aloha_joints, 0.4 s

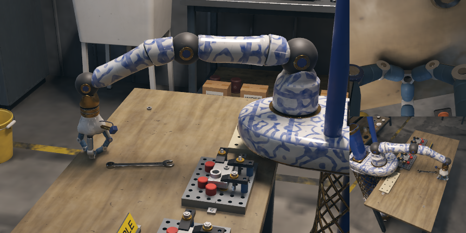R joints -16 78 -1 38 0 64 -28, 682 167 2, 0 -1 -100, 72 69 -1, 12, tips 0 -14 131, 12 7 131, -12 7 131. Torso joints 589. Base. Camera -44 1686 944, 25 -86 -44, -96 -27 -2
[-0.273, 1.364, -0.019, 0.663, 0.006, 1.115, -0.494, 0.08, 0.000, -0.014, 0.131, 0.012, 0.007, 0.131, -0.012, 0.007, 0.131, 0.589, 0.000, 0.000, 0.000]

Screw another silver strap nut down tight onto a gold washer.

[-0.273, 1.315, -0.018, 0.688, 0.005, 1.141, -0.495, 0.00, 0.000, -0.003, 0.124, -0.003, -0.001, 0.119, 0.004, -0.003, 0.119, 0.589, 0.000, 0.000, 0.000]
